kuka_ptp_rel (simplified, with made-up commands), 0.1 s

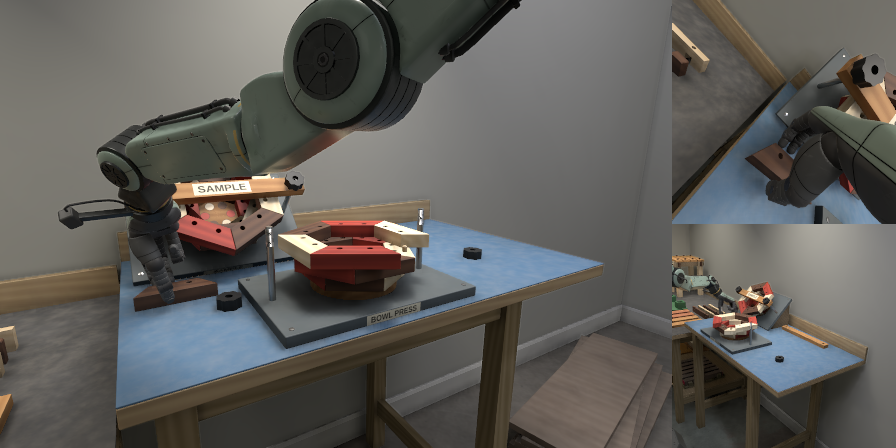R joints -69 44 39 -31 -58 37, 417 661 30, 12 -15 -98, 77 64 0, 57, tips 20 18 148, 31 94 150, 9 94 150, -13 49 79. Torso joints 689. Base. Camera -153 251 281, 96 17 -22, 17 -99 -1

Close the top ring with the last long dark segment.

PTP_REL {A1 -0.01, A2 0.10, A3 -0.47, A4 -0.14, A5 0.32, A6 0.24}
GRIP(56.7)
